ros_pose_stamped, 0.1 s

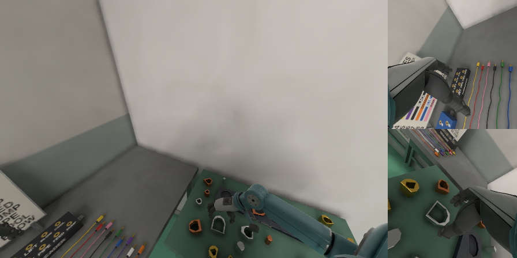R 334 -279 55, 1 -1 -100, 71 70 0, 74, tips 15 2 125, 24 92 126, 7 92 126. L 409 341 257, 0 0 -100, -100 0 0, 96, tips 15 12 123, 21 -106 124, 4 -106 125. Base. Head -25 30. Camera 108 -38 691, 79 -37 -50, -42 -91 0
right_pose: {position: {x: 0.3338, y: -0.2786, z: 0.0546}, orientation: {x: 0.384, y: 0.923, z: -0.004, w: 0.005}}
right_gripper: {position: 0.0744}
right_thumb: {thumb_x: 0.0149, thumb_y: 0.0022, thumb_z: 0.1245}
right_index: {index_x: 0.0238, index_y: 0.0915, index_z: 0.1258}
right_middle: {middle_x: 0.0066, middle_y: 0.0917, middle_z: 0.1257}
left_pose: {position: {x: 0.4088, y: 0.3411, z: 0.2571}, orientation: {x: -0.707, y: 0.707, z: 0.000, w: 0.000}}
left_gripper: {position: 0.0960}
left_thumb: {thumb_x: 0.0152, thumb_y: 0.0120, thumb_z: 0.1231}
left_index: {index_x: 0.0212, index_y: -0.1057, index_z: 0.1242}
left_middle: {middle_x: 0.0041, middle_y: -0.1062, middle_z: 0.1253}
base: {forward: 0.0000, left: 0.0000, turn_left: 0.000}
head: {pan: -0.435, tilt: 0.523}

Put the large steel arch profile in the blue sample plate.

right_pose: {position: {x: 0.3348, y: -0.2712, z: 0.0506}, orientation: {x: 0.360, y: 0.933, z: 0.001, w: 0.001}}
right_gripper: {position: 0.0745}
right_thumb: {thumb_x: 0.0148, thumb_y: 0.0022, thumb_z: 0.1245}
right_index: {index_x: 0.0238, index_y: 0.0917, index_z: 0.1258}
right_middle: {middle_x: 0.0066, middle_y: 0.0919, middle_z: 0.1257}
left_pose: {position: {x: 0.4085, y: 0.3412, z: 0.2570}, orientation: {x: -0.707, y: 0.707, z: 0.000, w: 0.000}}
base: {forward: -0.0001, left: 0.0001, turn_left: 0.000}
head: {pan: -0.433, tilt: 0.525}
